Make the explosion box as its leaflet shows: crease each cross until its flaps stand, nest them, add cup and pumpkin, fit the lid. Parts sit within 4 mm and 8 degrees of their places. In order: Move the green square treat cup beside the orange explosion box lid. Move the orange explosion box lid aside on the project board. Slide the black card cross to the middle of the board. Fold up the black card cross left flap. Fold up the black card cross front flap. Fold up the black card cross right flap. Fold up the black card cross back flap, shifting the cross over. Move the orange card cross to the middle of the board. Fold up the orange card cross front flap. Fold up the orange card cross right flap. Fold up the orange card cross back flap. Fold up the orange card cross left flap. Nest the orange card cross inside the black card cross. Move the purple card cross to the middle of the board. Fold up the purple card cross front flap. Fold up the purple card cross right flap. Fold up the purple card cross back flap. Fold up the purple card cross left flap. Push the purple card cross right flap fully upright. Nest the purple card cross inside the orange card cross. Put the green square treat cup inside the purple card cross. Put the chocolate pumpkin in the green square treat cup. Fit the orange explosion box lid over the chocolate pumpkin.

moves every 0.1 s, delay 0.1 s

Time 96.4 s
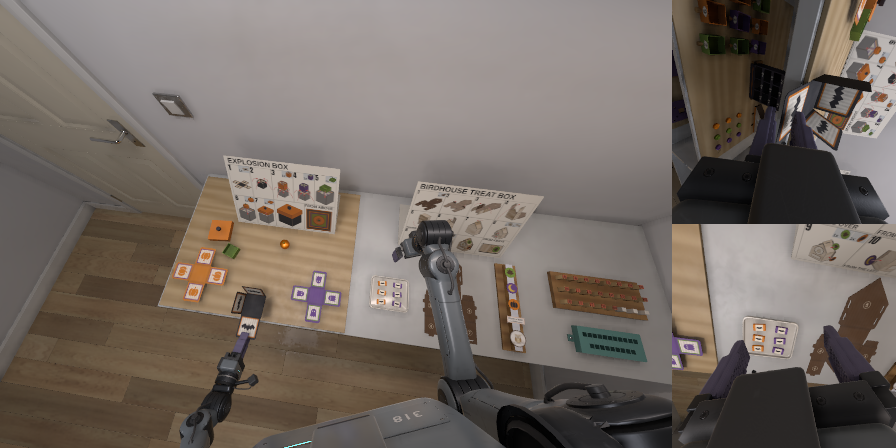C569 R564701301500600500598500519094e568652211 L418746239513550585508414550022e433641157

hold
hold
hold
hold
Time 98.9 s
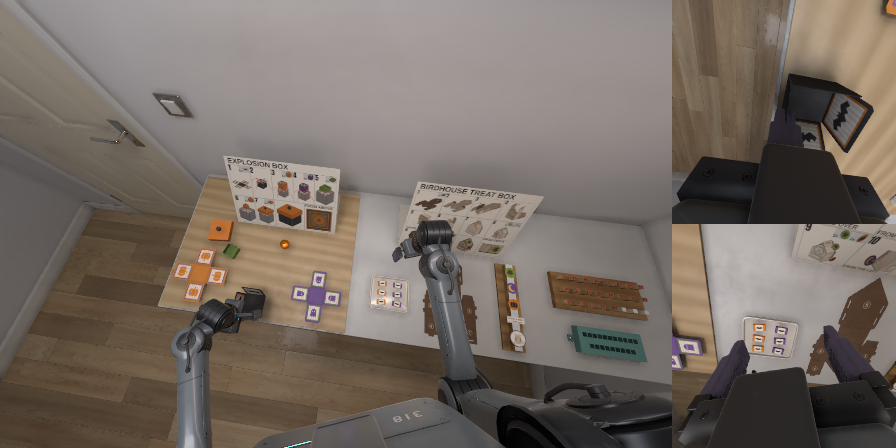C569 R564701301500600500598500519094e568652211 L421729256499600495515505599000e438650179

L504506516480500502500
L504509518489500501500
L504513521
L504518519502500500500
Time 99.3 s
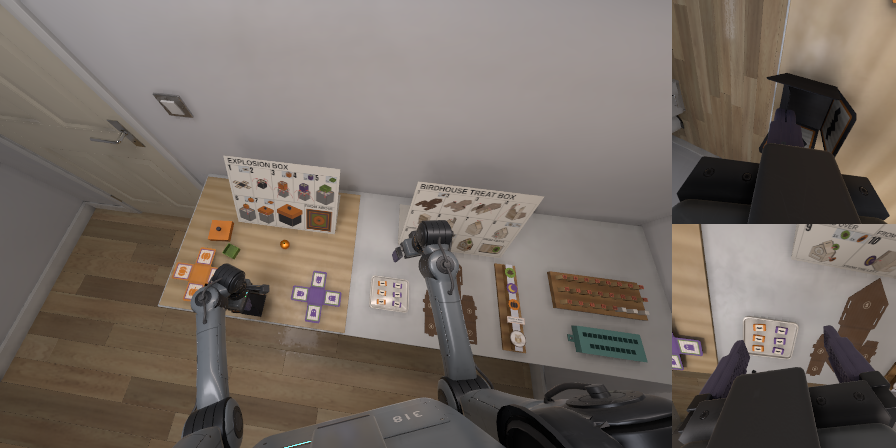C569 R564701302500600500598500519094e568652211 L422731265495594467514534593001e438652204

L504521517504500500500
L503522512504500499500
L502521508504501499497
L502515503
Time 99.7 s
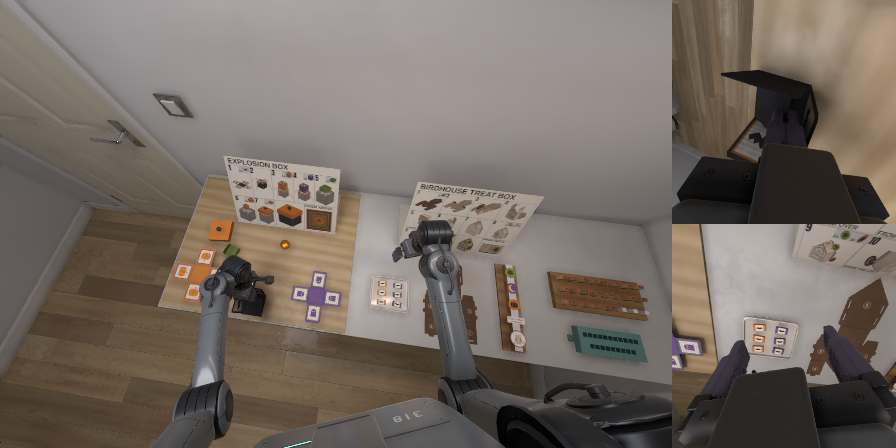C569 R563701302500600500598500519094e568652211 L423738272495595469514531594006e432650211

L501508499502500500497
L501504498501500500506
hold
hold
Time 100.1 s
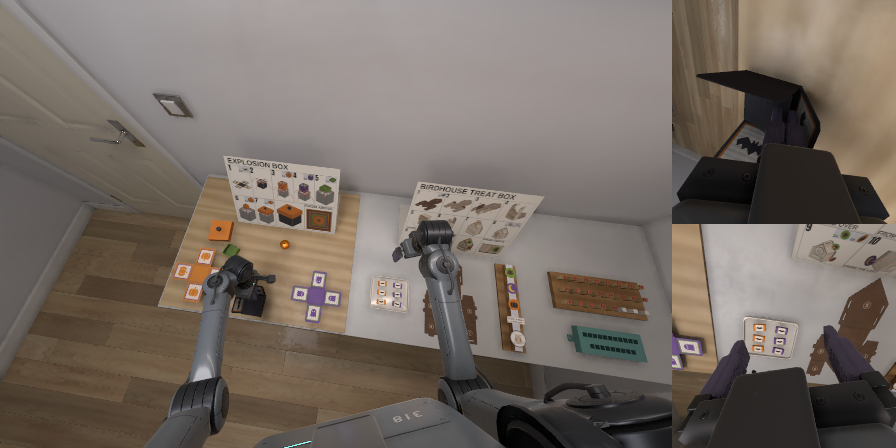C569 R564701301500600500598500519094e568652211 L424741273495595470515530594007e432650211

hold
L500502499
hold
hold
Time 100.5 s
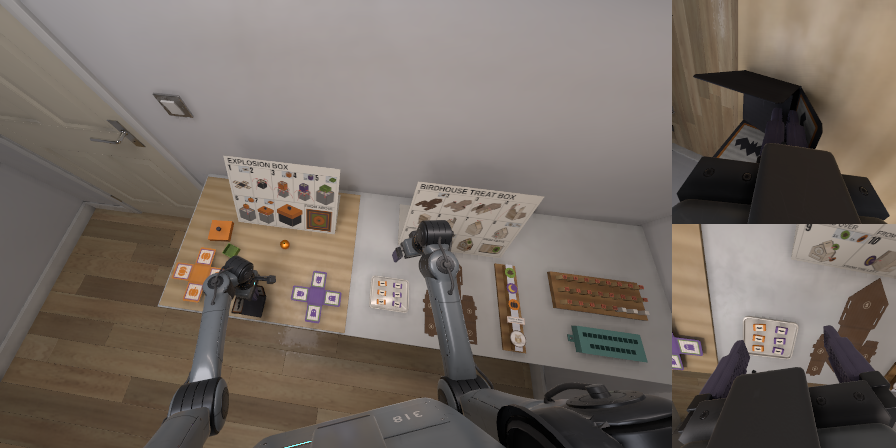C569 R564701302500600500598500519094e568652211 L424741273495595470515530594007e432650211

hold
hold
hold
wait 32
L500492498502500499500
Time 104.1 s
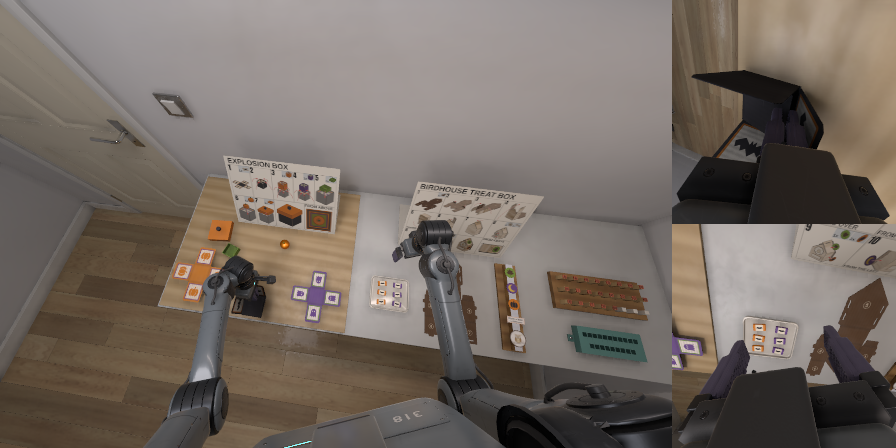C569 R564701301500600500598500519094e568652211 L424741273495595470515530594007e432650211

L499483495504500499500
L499480490505500499500
L499481486505500499506
L498483482505500500506
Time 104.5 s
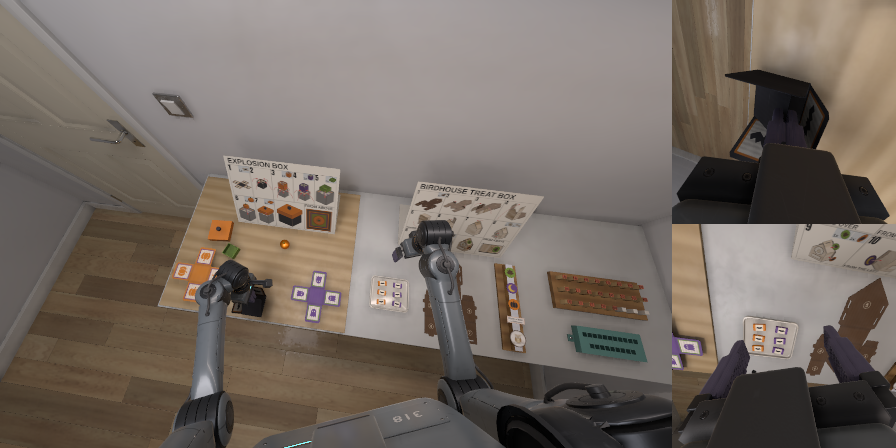C569 R564701301500600500598500519094e568652211 L423734270497597476515524596004e435651204

L496485479505500500506
L496489478508500499506e508499467
L497493478512500498506e501496460
L496497478518500497506
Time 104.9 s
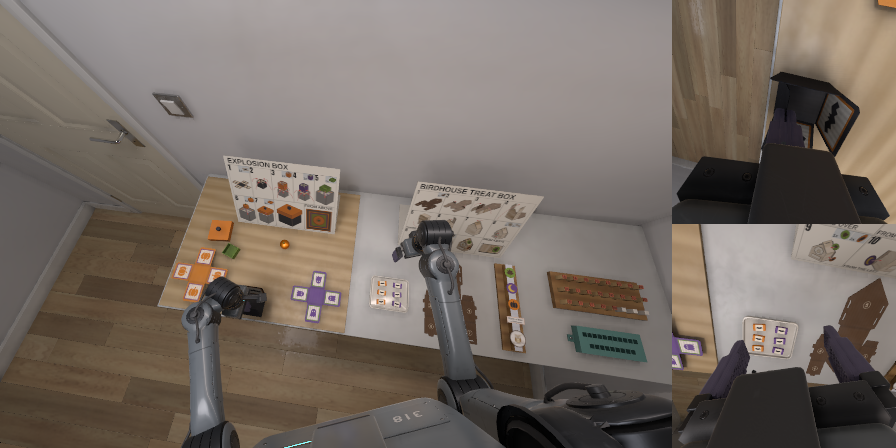C569 R564701302500600500598500519094e568652211 L422728259498599490515511598001e439651185

L496500481520501497490
L495501496514509497500
L493501515506517498500
L492501527502520499500
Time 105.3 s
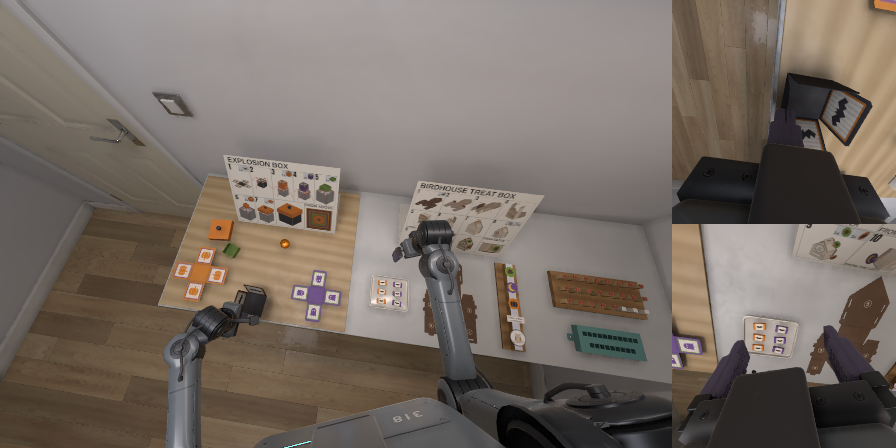C569 R564701301500600500598500519094e568652211 L420727258503600509528490596000e431647173

L493501528501521500500
L494501526500521500500
L494501527500521500500
L494501528500520500500
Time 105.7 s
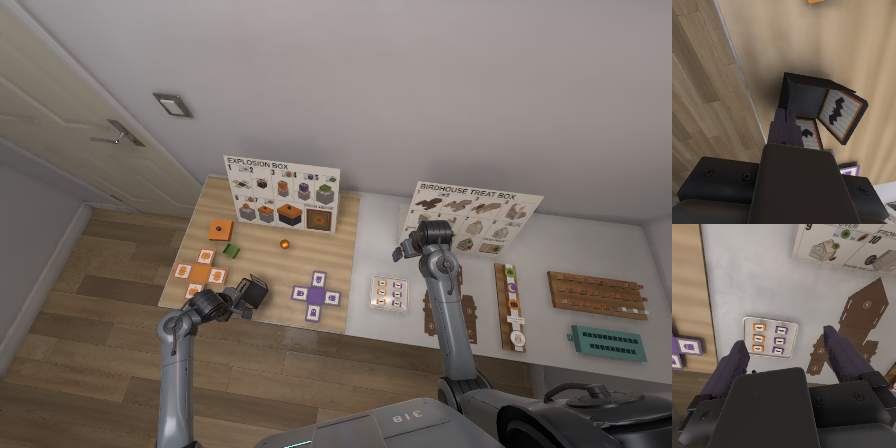C569 R563701301500600500598500519094e568652211 L417727268505600508553490584000e426648183

L494501527500520500500
L495501527501519499500
L496500527501519499500
L497501527500519500500
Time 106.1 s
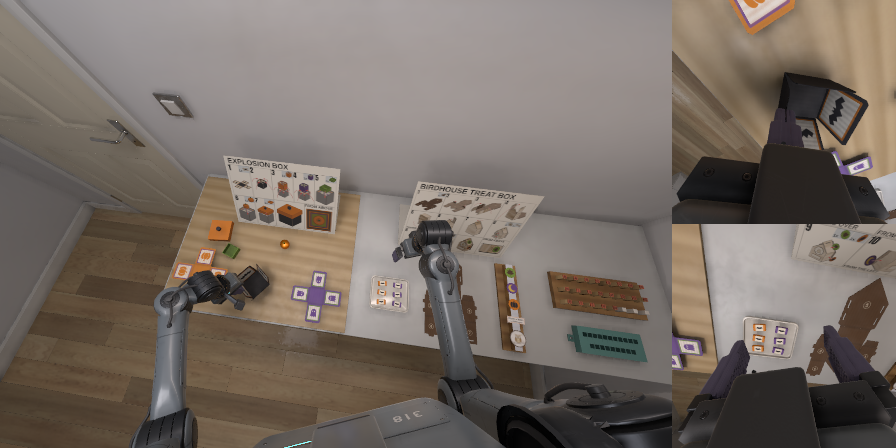C569 R563701301500600500598500519094e568652211 L414727279508599507575490565000e419648197

L497501527500519500500
L497501527500519500500
L498501527500518500500
L499501527500518499500
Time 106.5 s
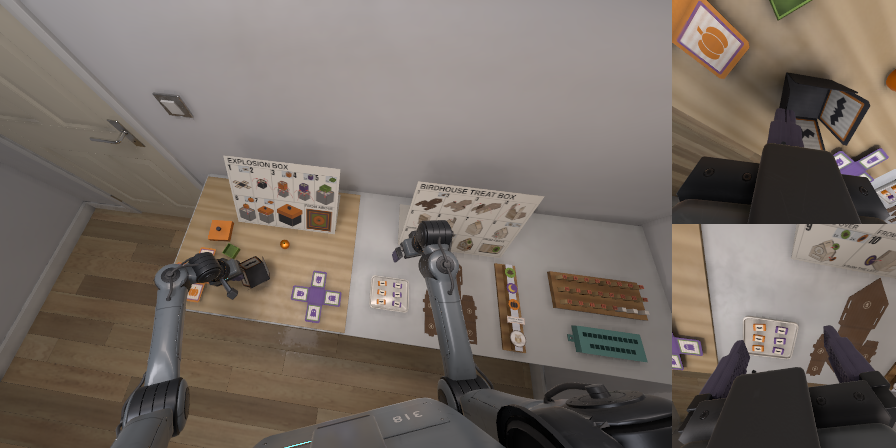C569 R563701301500600500598500519094e568652211 L413727293509600503592490538000e413644215

L499501527500518499500
L499501527501518500500
L500501527501518500500
L501501526500517500500
